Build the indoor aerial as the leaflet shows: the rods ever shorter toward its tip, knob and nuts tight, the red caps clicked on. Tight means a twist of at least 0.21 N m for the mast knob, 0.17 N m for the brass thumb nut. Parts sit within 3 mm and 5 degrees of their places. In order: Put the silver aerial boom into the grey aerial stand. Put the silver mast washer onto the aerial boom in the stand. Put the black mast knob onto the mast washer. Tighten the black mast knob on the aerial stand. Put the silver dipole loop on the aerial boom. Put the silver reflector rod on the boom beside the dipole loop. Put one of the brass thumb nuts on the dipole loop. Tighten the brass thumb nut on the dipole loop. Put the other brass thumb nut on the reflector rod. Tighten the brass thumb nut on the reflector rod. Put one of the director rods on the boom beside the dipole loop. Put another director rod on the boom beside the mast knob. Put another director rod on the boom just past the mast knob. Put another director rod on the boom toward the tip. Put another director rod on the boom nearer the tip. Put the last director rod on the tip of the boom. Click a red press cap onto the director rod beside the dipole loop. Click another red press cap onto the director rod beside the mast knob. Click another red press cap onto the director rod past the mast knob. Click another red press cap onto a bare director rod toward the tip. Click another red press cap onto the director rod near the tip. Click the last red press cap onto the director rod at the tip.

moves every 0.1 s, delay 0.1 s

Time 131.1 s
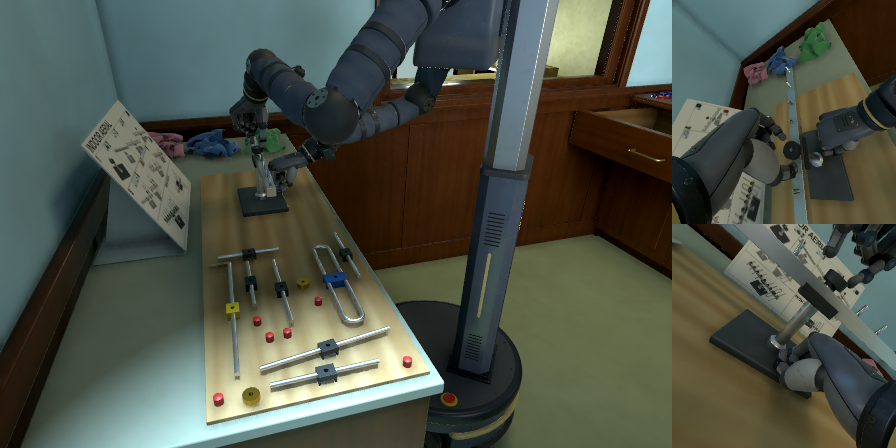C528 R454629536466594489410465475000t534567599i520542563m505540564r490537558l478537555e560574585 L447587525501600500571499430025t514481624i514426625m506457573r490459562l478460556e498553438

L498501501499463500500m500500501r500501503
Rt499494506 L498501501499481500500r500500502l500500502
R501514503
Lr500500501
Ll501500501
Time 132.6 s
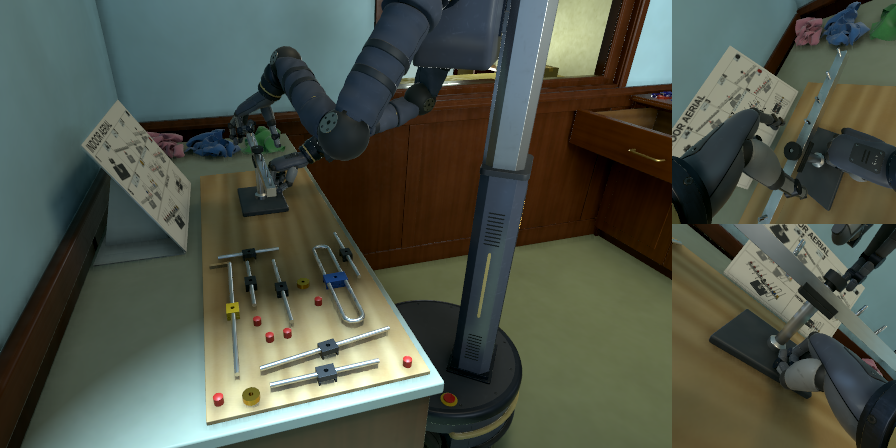C528 R454629536466594489410465475000t534567599i520542563m505540564r490537558l478537555e560574585 L447587526500600499594499466096t515512623i524397625m506394625r490460566l479461560e501560446

hold
L497503500t500486501i500506500m500509500
L498507500501499500500t500483501i500511500m500513500
Rt499492506 L498509500i500511500m500513501
L498509500501499500500t500488500i500510499m500513500
L498508500t500486500i500512500m500512500
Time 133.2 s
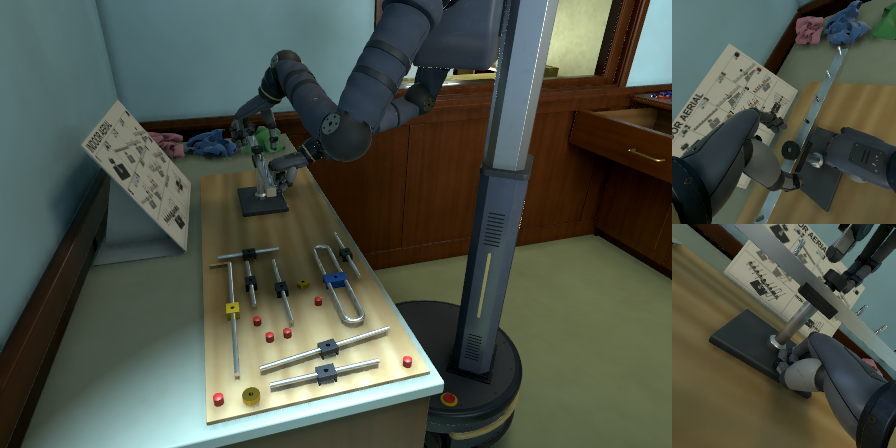C528 R454629536466594489410465475000t534567599i520542563m505540564r490537558l478537555e560574585 L447590526500600500594500467070t515495624i524410625m506409626r490460566l479461560e502561446

Rt499491508 Lt500486500i500512500m500512500
Lt500489500i500513500m500512500
Lt500491500i500512500m500512500
Lt500492500i500512500m500512500
Rt499493506 Lt500491500i500511500m500512500
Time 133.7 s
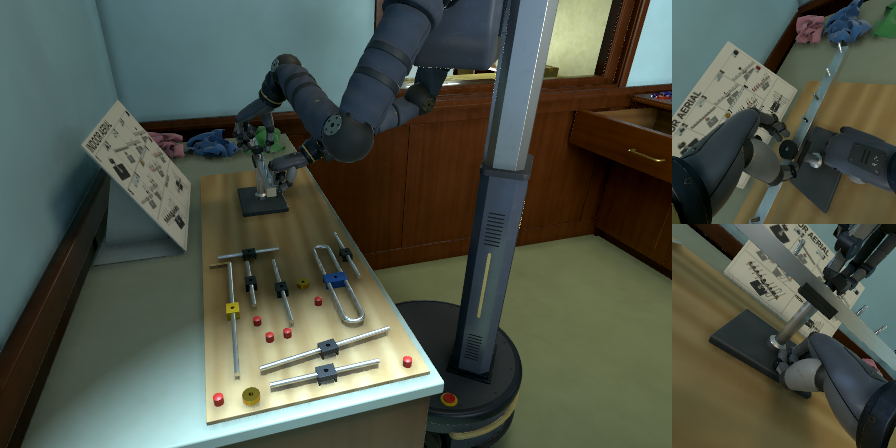C528 R454629536466594489410465475000t534567599i520542563m505540564r490537558l478537555e560574585 L447590526500600500594500467036t515478624i524428625m506427625r490460566l479461560e503561446

Lt500492500i500505500m500505500
Lt500497500i500500499m500505500
Lt501492498i499506498m500505498r500500499l500500499
Lt502481494i498512497m500510496r500500497l500500497
Lt502478492i498514496m500511494
Lt502481494i498512497m500510496r500500497l501500497
L498501500500504500500t502480493i498514496m500511496r500500497l501499498
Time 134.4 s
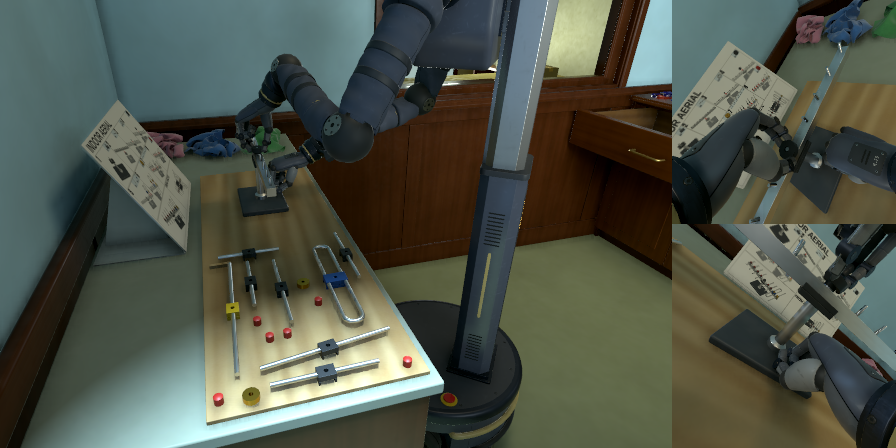C528 R454629536466594489410465475000t534567599i520542563m505540564r490537558l478537555e560574585 L447590526500600500594500467022t515472624i524434625m506435625r490460563l479461557e503561446

L498501500500513500500l501499498
L498501500500520499500r500500497l500500498
L499501501500523499500t501476492i499515496m500511496l500500498
L500501501501523500500t499473490i498517495m500511495r500500497l500500498
L500501502501523500500t497471489i498519494m500512495l500499498
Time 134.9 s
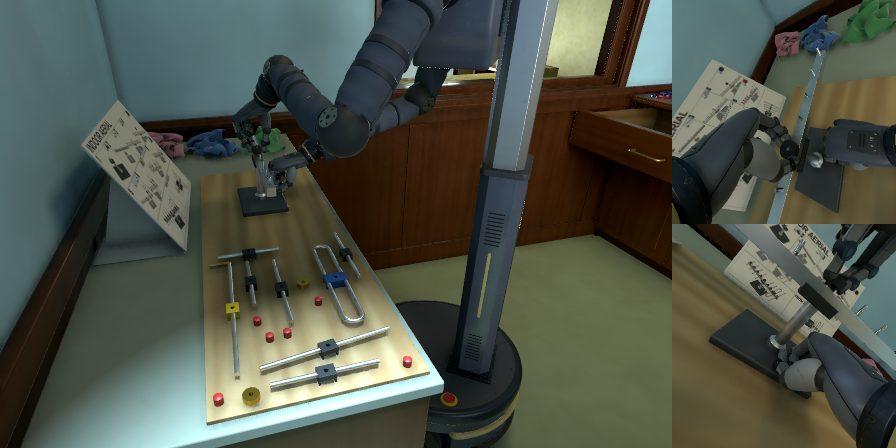C528 R454629536466594489410465475000t534567599i520542563m505540564r490537558l478537555e560574586 L446590525500600500580500441022t520472624i523433626m506438625r491460559l479460553e499554438

L500501502500524499500t496472489i498519494m500511495r499499498
L501501502500524499500t494474490i499518494m500510495l500499499
L501501502501524499500t493475491i499517495m500509496l500499499
L502501502501524499500t492477492i499516496m500508497r500499499
L501501502501524499500t491478492m501507497
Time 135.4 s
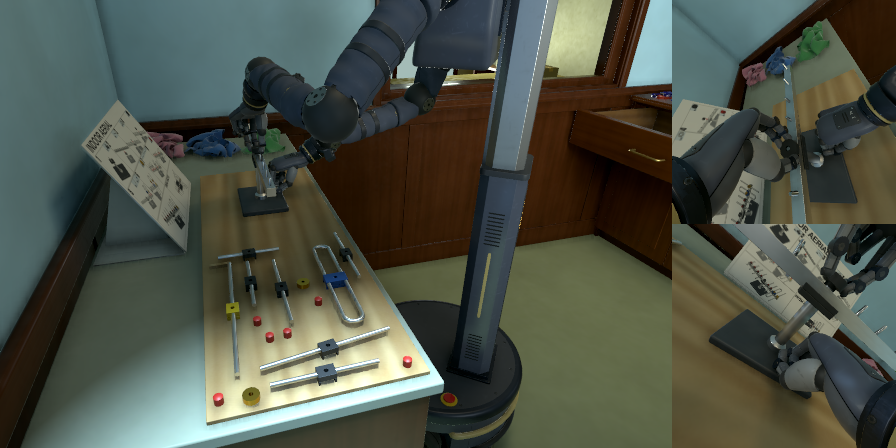C528 R454629536466594489410465474000t534567599i520542563m505540564r490537558l478537555e560574586 L446591525500600500549500413021t522471624i525433626m505438625r490459557l478458551e494546434

L502501502500525499500t490480493r500498499
L502501502500521500500t488482494i497515496m501505498
Lt488484494i498513496
L503501502500504499500m501503498
Lt488485495
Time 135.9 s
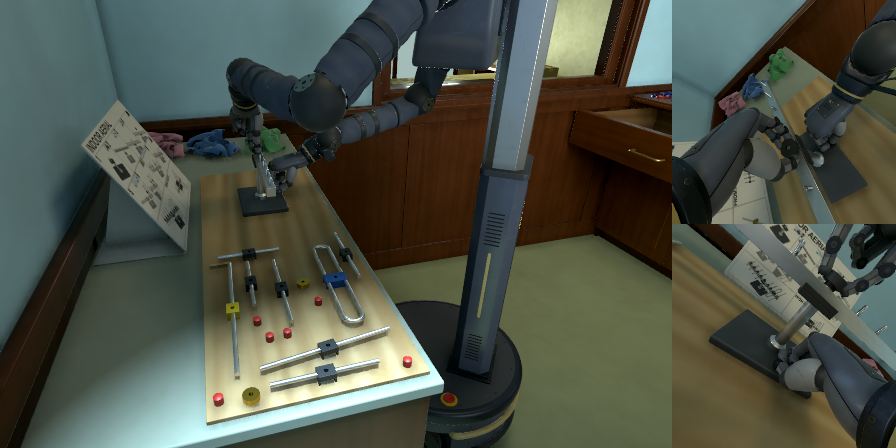C528 R454629536466594489410465474000t534567599i520542563m505540564r490537558l478537555e560574586 L446591525499600500521500402021t521471624i525432626m504439625r490457556l478458551e490543434

Lt487482494i498515496m502505498
L499501500500500500500t487480493m502506498
hold
Lm501505498
Li497516495
L498501500500500500500
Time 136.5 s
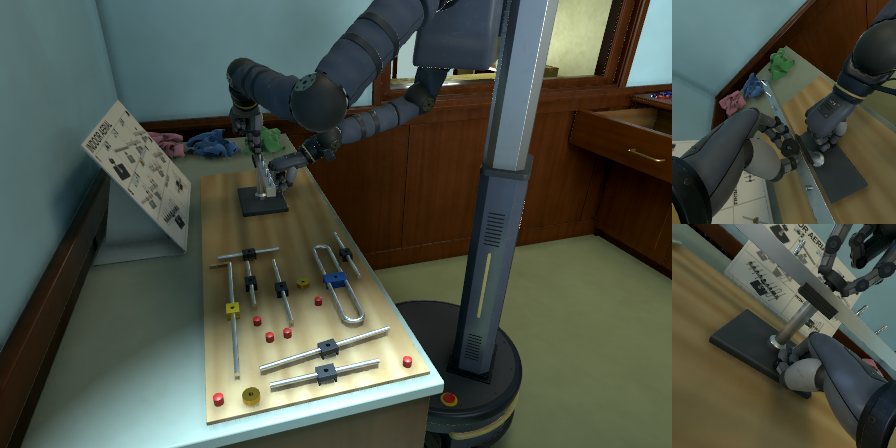C528 R454629536466594489410465475000t534567599i520542563m505540564r490537558l478537555e560574585 L445590525499600500522501402020t515470624i526432626m505439625r490457556l478458551e490543434

Li496519494m501507497
Rt498493506 Lt502484495i496518495
Lt504484496
Lt512487497i496515496m500507497
hold
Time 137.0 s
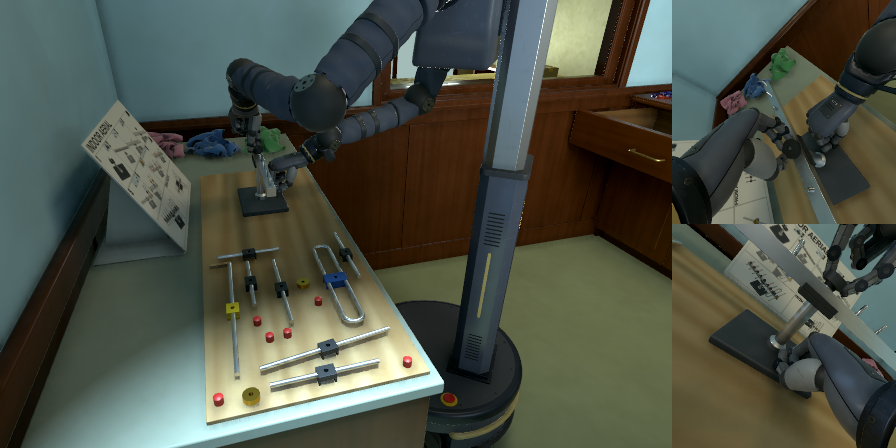C528 R454629536467594489410465475000t534567599i520542563m505540564r490537558l478537555e560574585 L445591526498600501523501403010t504462621i526434626m506442624r490457556l478458551e490543434

hold
L502501499500501499500t511491497i497512496m500504497r500500501l500500501
L505501500500503498500t509502500i498504498m500495499r500501504
L506501501499503498500t509515503i499495499m500487501r500503505l501502504
Lt509518503i499492499m500486501r500501505l501503507
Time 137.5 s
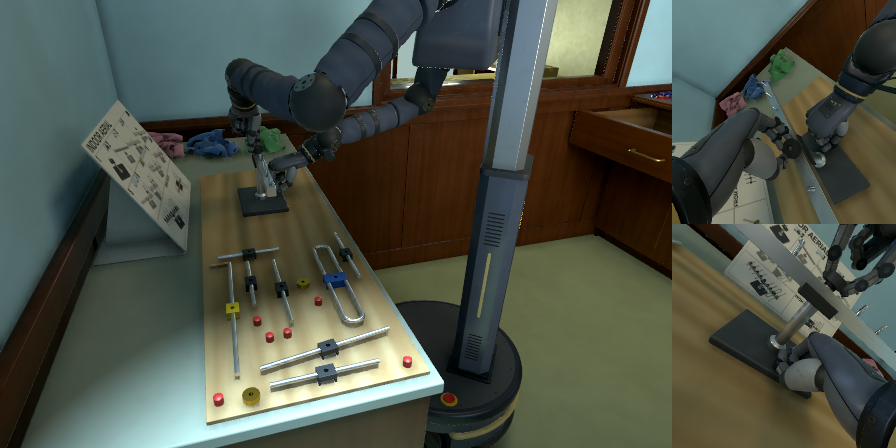C528 R454629536467594489410465475000t534567599i520542563m505540564r490537558l478537555e560574586 L445590526499600501520501402013t505464621i525432626m506439624r490458559l478458552e490543435

L504501500500489499500t511518503i499492499m500486501
L499501499500470500500t505509501i499495500m500494500r500500502
L498502500500458500500t502502500i500499500m500498500r500500502l500500502
L498501501500455500500t500499500r500500502
R501515503t499493506 L497501501500455500500t499498500m500501500r500500502e519532522
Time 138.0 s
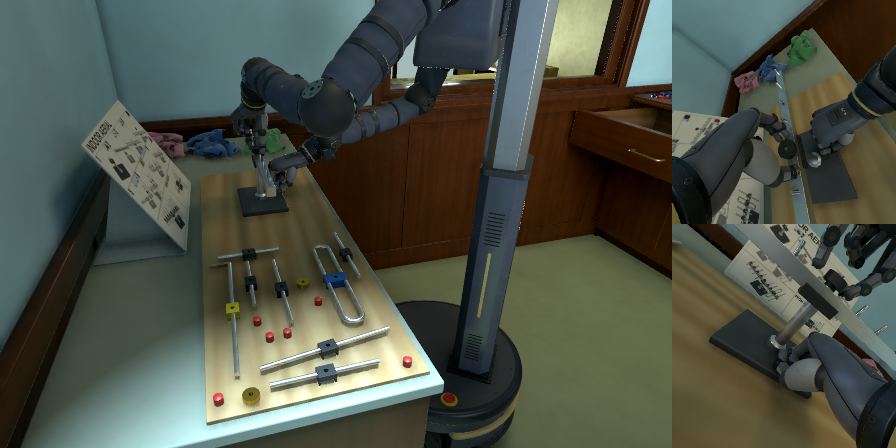C528 R454629536466594489410465475000t534567599i520542563m505540564r490537558l478537555e560574585 L447590526500600501568500426043t516482624i524425625m506424625r490459564l479461559e497549435

L497501500499455500500
L497501500499466500500r500501501
L497501500500484500500
Lr500500501
hold
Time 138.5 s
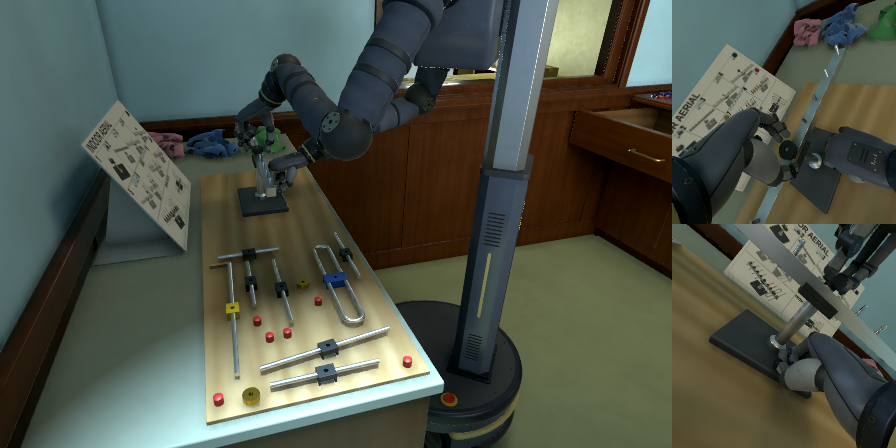C528 R454629536466593489410465475000t534567599i520542563m505540564r490537558l478537555e560574585 L447590526500600501594501466042t515481624i524425625m506425625r490460566l479461560e502560444

hold
L498502501499500499500
L498502501498499499500
Lt500491500i500508500m500509500
Lt500488500i500511500m500511500
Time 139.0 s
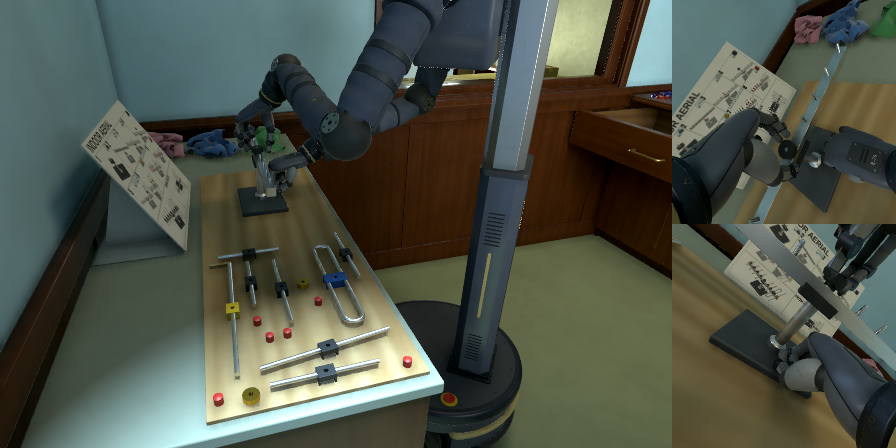C528 R454629536466593489410465475000t534567599i520542563m505540564r490537558l478537555e559574585 L447591526501600499594499467038t515480624i524427625m506427625r490460566l479461560e502560446

Li500511500m500510500
Lt501495499i499501500m500502499r500500499l500500499
Lt501485495i498504498m500506497r500500497l500500498
Lt503474490i498510496m500511494l501500497
L498501499500506500500t503474490i498512496m500513494r500500497
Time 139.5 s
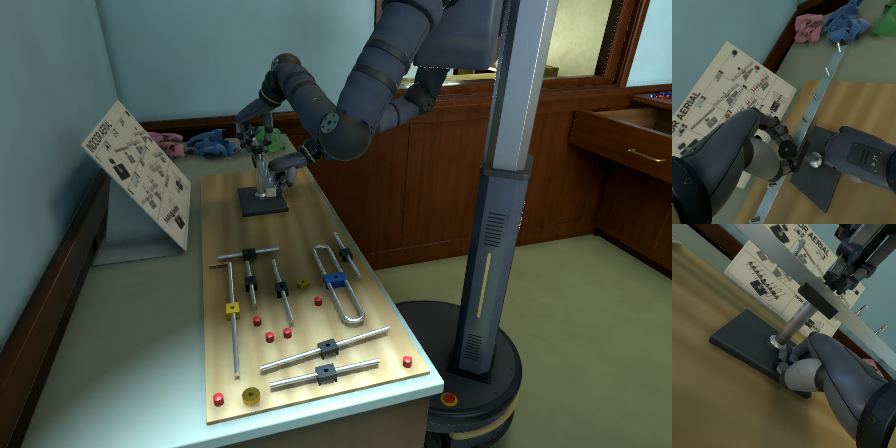C528 R454629536466593489410465475000t534567599i520542563m505540564r490537558l478537555e560574585 L447591526501600499594499467024t515471624i523432625m506432625r490460564l478461558e501560446

L497501499500516500500t503473490i498515496m499516494r500500497l501499497
L497501500500521500500t501474490r500500497
L498501500500522499500r500500497l500500498
L498501500501523499500t498473489m500513495r500500497l500500498
L498501501501524499500
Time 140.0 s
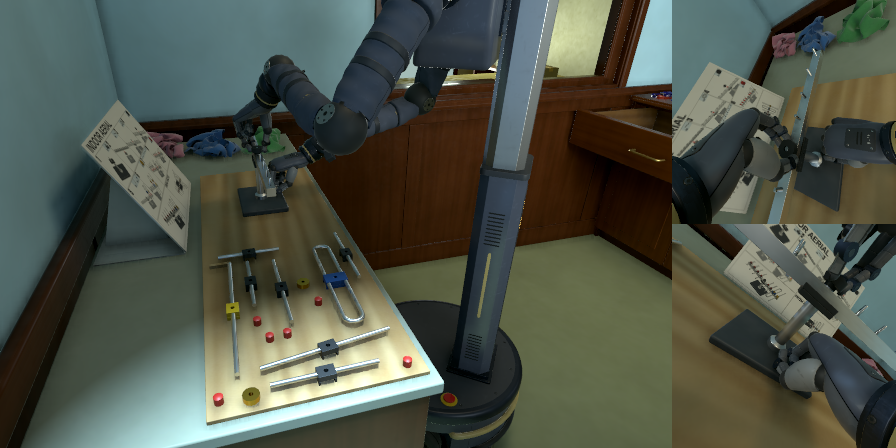C528 R454629536466594489410465475000t534567599i520542563m505540564r490537558l478537555e560574585 L447591526500600499576499435021t522470624i523433625m505435624r490460559l479460554e498552438

L499501501500523499500t493473489r500499497l500499498
L499501501501523499500t490474490i499516495m501510496l500499498
L500501501501524499500
L500501501500524500500t486474490r499499499l500499499
L500501501500518499500t484474489
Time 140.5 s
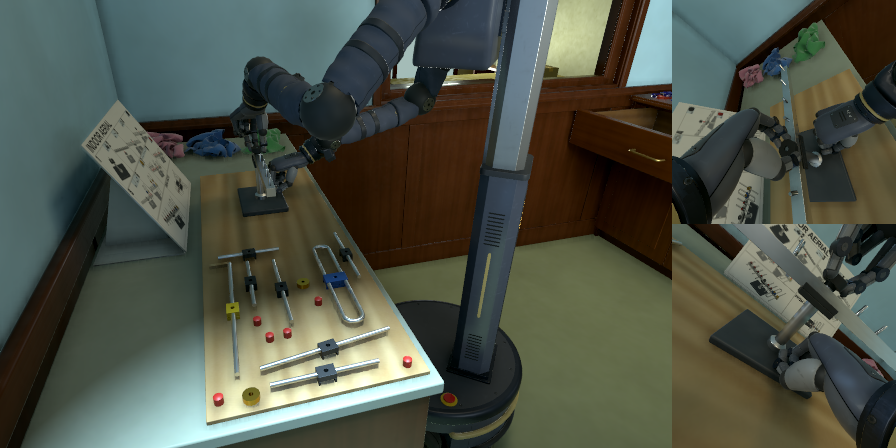C528 R454629536466594489410465474000t534567599i520542563m505540564r490537558l478537555e560574585 L447591526500600499542499409020t526469623i523433625m504436624r490459557l478459551e493545434

L499501500500509499500t483475489i499515495r499498499
hold
Lt490475490i498515496
L498501500500500500500
hold
